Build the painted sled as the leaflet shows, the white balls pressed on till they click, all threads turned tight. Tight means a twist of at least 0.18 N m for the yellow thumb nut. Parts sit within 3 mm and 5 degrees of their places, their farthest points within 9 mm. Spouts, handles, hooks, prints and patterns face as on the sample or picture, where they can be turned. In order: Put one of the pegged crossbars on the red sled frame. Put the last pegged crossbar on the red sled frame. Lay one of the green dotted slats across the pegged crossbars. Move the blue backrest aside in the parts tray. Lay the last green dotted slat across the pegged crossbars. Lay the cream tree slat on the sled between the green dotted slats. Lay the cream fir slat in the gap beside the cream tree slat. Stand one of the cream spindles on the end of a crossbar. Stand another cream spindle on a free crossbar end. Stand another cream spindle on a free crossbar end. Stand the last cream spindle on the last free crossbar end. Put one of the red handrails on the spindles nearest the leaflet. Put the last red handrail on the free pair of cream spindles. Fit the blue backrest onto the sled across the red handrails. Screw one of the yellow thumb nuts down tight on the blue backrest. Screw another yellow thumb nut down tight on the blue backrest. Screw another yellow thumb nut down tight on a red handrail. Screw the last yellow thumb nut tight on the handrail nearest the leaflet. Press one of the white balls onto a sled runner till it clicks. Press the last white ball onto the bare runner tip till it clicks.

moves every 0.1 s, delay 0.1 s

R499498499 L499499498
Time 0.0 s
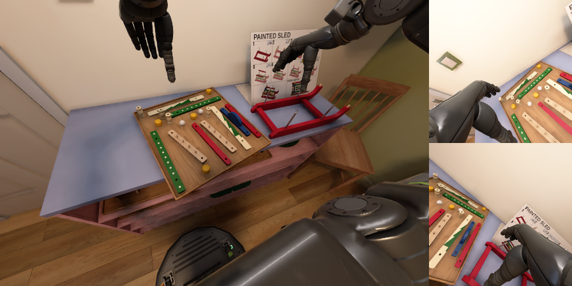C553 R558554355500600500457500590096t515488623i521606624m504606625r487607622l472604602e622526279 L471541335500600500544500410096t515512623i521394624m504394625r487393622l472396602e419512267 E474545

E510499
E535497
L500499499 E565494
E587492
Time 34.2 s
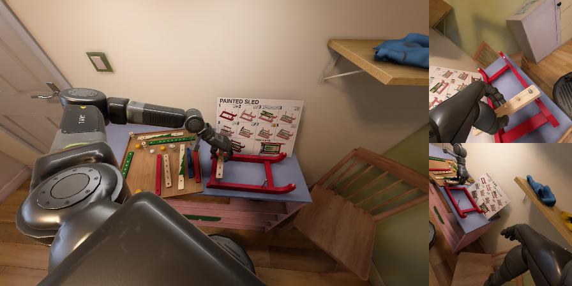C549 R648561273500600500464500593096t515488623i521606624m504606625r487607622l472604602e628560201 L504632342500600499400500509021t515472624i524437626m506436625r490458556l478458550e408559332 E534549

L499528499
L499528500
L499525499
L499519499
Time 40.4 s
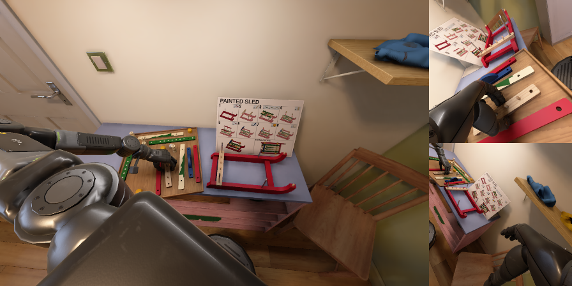C549 R648561273500600500464500593096t515488623i521606624m504606625r487607622l472604602e629560201 L437658343500600500404500471033t515477625i524430626m506429625r490460566l478460559e379554298 E534549

hold
Lt500494500i500507500m500505500
L500500500
Li500507500m500505500
L501499500t500500499i500502500m500505500
Li500502499m500506500
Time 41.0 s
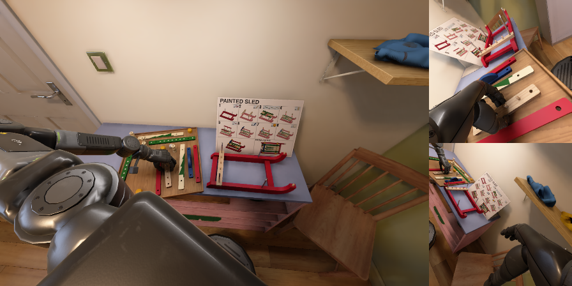C549 R648561273500600500464500593096t515488623i521606624m504606625r487607622l472604602e629560201 L437658344500600500404500471024t515473625i524435626m506434626r490460566l478460559e379554298 E534549

L500499500t500499500i500504499m500501500
L500499500t501492499i499505499m500501499r500500499
Lt501485497i499507498m500503497r500500497l501500498
Lt502482495i499508498m500506497
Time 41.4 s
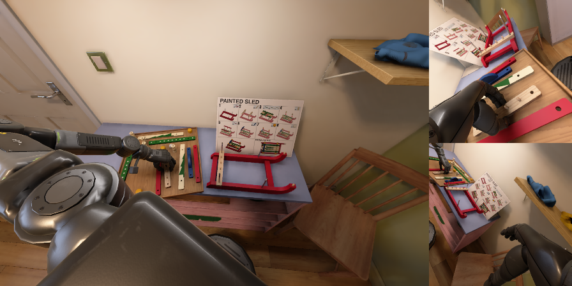C549 R648561273500600500464500593096t515488623i521606624m504606625r487607622l472604602e629560201 L437658343500600500404500471023t515475625i524437626m506436626r490460566l478460559e379554298 E534549

Lr500500497l501499497
L500500500i498509498r500500497
Lt502485496i498509497m499507497l501500498
Lr500500497l500500498
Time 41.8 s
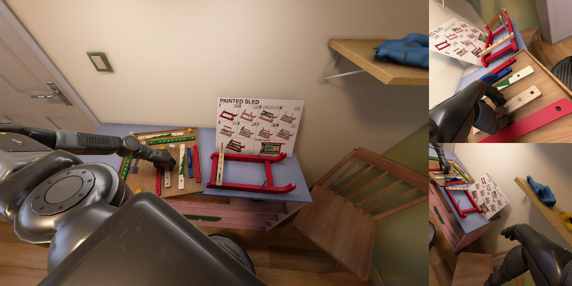C549 R648561273500600500464500593096t515488623i521606624m504606625r487607622l472604602e629560201 L437658343500600500404500471021t515472624i524437626m506436625r490460562l479460556e379554298 E534549

hold
Lr500499497l500500498
L501500500
L501498500r500499497l500499498
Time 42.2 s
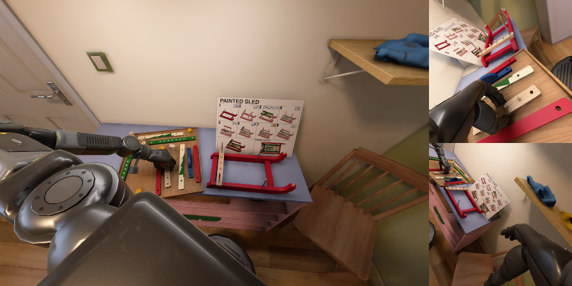C549 R648561273500600500464500593096t515488623i521606624m504606625r487607622l472604602e629560201 L437658343500600500404500471021t515472624i524437626m506436625r490460559l479460554e379554298 E534549

L501489500
L501478500
L503464500m500506498r500499499l500499499
L508454499500501500500
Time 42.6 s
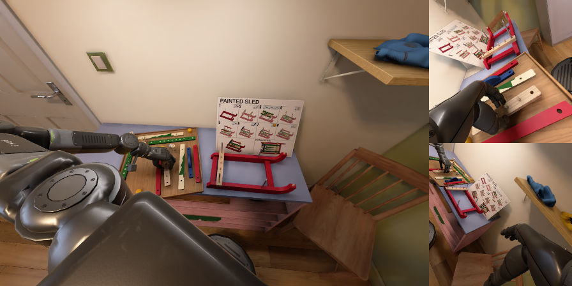C549 R648561273500600500464500593096t515488623i521606624m504606625r487607622l472604602e629560201 L437652343500600500404500471021t515472624i524437626m506436625r490459557l478459552e379552295 E534549

L519449499500503500500
L531450498500504500500r499499499
L544457498499505500500
L553467497499505500500e508504522
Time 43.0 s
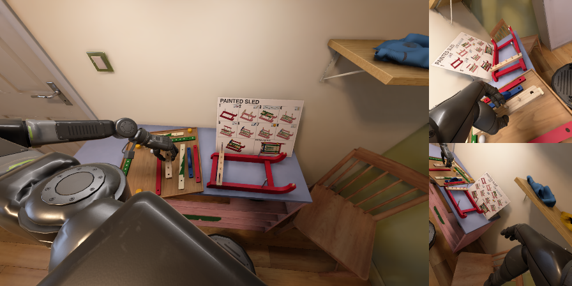C549 R648561273500600500464500593096t515488623i521606624m504606625r487607622l472604602e629560201 L447631343500600500403500475021t515472624i524437626m506436625r490458556l478458551e377546290 E534549

L560479497499505500500e513511534
L563486497500505499500
L564491496500506499500
L564493496500506500500
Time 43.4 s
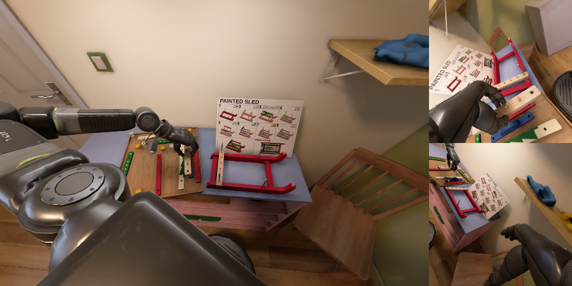C549 R648561273500600500464500593096t515488623i521606624m504606625r487607622l472604602e629560201 L471623342500600500401500483021t515472624i524437626m506436625r489458556l478458551e382550302 E534549

L565493496500506500500
L564493496500506499500
L563493496500506499500
L563493496500506500500e554510542
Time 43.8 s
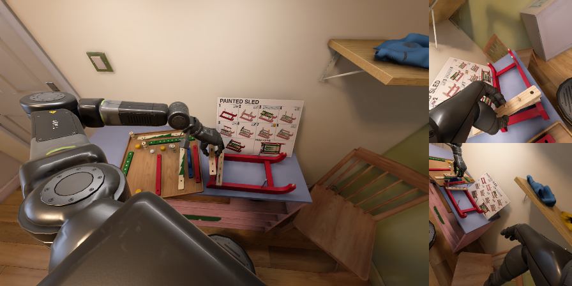C549 R648561273500600500464500593096t515488623i521606624m504606625r487607622l472604602e628560201 L498621340500600500400500492021t515472624i524437626m506436625r489458556l478458551e397556323 E534549

L563493496500505500500
L563493496500505499500
L563494495500505499500
L562495495500505499500
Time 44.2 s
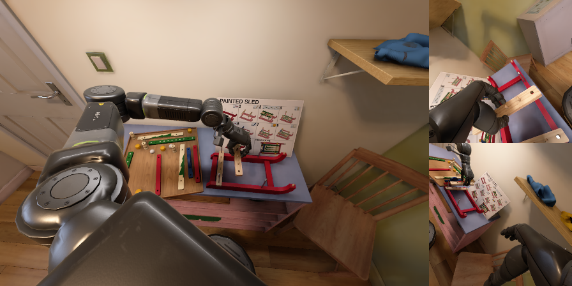C549 R648561273500600500464500593096t515488623i521606624m504606625r487607622l472604602e628560201 L525619339500600499400500500021t515472624i524437626m506436625r489458556l478458551e420561339 E534549

L558499496501504499500
L552503496501504499500e554504509
L537510497
L522516498
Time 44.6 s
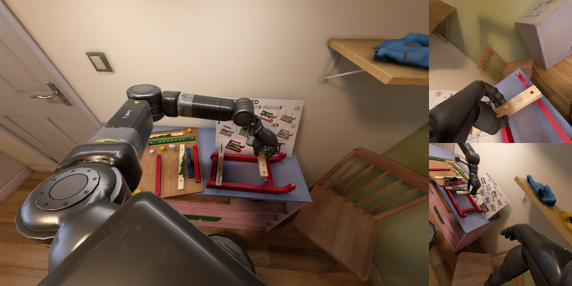C549 R648561273500600500464500593096t515488623i521606624m504606625r487607622l472604602e628560201 L548619337500600500400500506021t515472624i524437626m506436625r489458556l478458551e444563346 E534549

L508516499500500500500
L500511500
L498505500
L498503500500500499500
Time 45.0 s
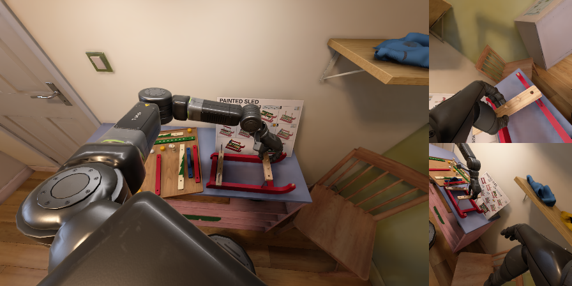C549 R647561273500600500464500593096t515488623i521606624m504606625r487607622l472604602e628560201 L552625337499600500400499507021t515472624i524437626m506436625r489458556l478458551e451566346 E534549

hold
hold
hold
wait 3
L497499500
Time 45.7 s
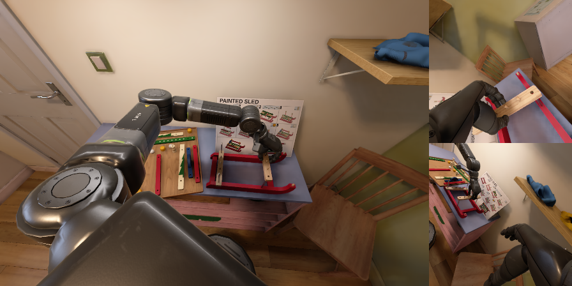C549 R648561273500600500464500593096t515488623i521606624m504606625r487607622l472604602e628560201 L552625337500600499400500507021t515472624i524437626m506436625r489458556l478458551e451567346 E534549

hold
L497499499
hold
hold
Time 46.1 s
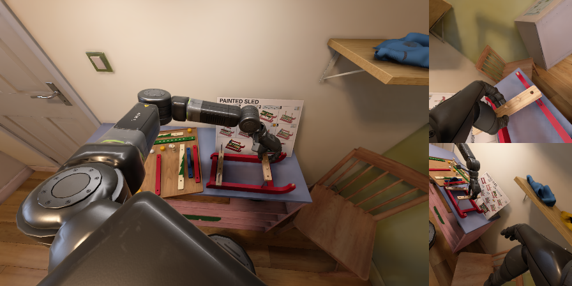C549 R648561273500600500464500593096t515488623i521606624m504606625r487607622l472604602e628560201 L552625337500600499400500507021t515472624i524437626m506436625r489458556l478458551e450567346 E534549

hold
L499501500499501500500
L499503500498501500500
L499503500498500500500
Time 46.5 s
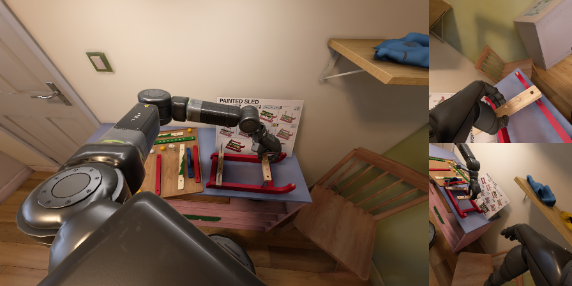C549 R648561273500600500464500593096t515488623i521606624m504606625r487607622l472604602e628560201 L551626337500600499400500507021t515472624i524437626m506436625r489458556l478458551e450567346 E534549

hold
L499500500
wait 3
L498500500
hold
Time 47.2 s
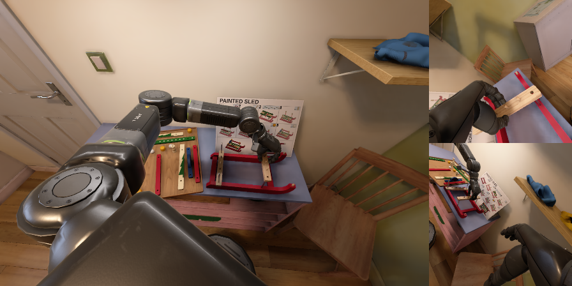C549 R648561273500600500464500593096t515488623i521606624m504606625r487607622l472604602e628560201 L552627337500600497400500507021t515472624i524437626m506436625r489458556l478458551e450568345 E534549

L498501500
L499501500
L499502500
L499502500
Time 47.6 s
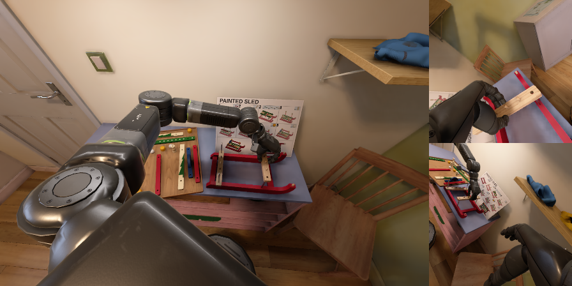C549 R648561273500600500464500593096t515488623i521606624m504606625r487607622l472604602e628560201 L551628337500600497400500507021t515472624i524437626m506436625r489458556l478458551e450568345 E534549

L498503500
L498504500
L499503500
L499501500
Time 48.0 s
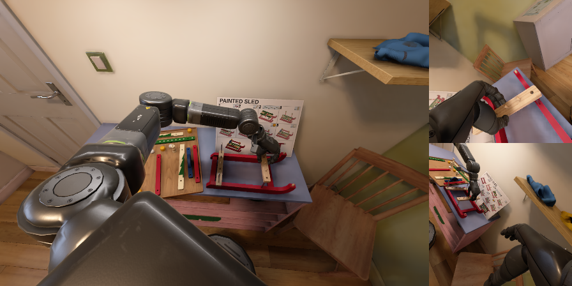C549 R648561273500600500464500593096t515488623i521606624m504606625r487607622l472604602e628560201 L551629337500600497400500507021t515472624i524437626m506436625r489458556l478458551e450569345 E534549

hold
hold
L500498499501500500500
L501498499502500500500
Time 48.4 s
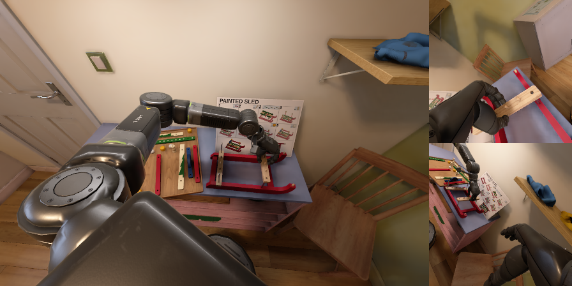C549 R648561273500600500464500593096t515488623i521606624m504606625r487607622l472604602e628560201 L552630337500600497400500507021t515472624i524437626m506436625r489458556l478458551e450569345 E534549

L500499499
L499501499
L498502500
L497501500
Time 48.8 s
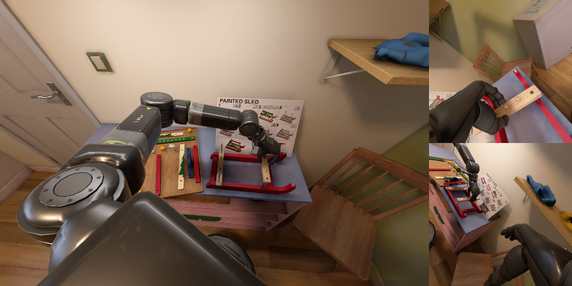C549 R648561273500600500464500593096t515488623i521606624m504606625r487607622l472604602e628560201 L552630337500600499400500507021t515472624i524437626m506436625r489458556l478458551e451569345 E534549

L497501500
L497500500
L497500500
L497500500
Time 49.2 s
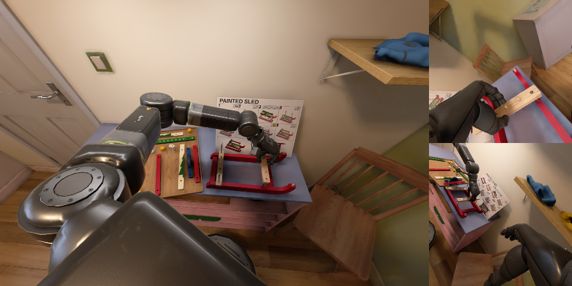C549 R648561273500600500464500593096t515488623i521606624m504606625r487607622l472604602e628560201 L551631337500600499400500507021t515472624i524437626m506436625r489458556l478458551e451570345 E534549

hold
L499500500
L500500500
L500500499
